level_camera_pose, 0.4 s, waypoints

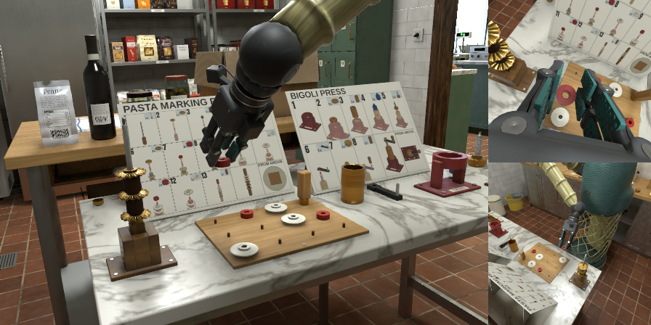R -51 171 717, -38 71 60, 84 -1 54, 29. Camera 373, -1 27 96, 100 4 0
R487543429462571560584499554029

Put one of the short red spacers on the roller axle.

R459513424462570560584500554021
